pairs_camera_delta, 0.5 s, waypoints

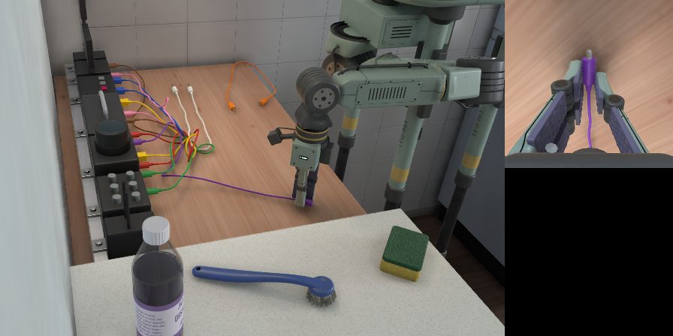R 104 58 1146, -7 83 56, -34 51 -79, 12. Base. Camera 714, 7 -83 -56

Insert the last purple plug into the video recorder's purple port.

position x=-45 y=-78 z=+3 rotation rx=-0.9 ry=+12.6 rz=+9.0 grip=-12 | base forward=+0 left=+0 turn_left=+0.0
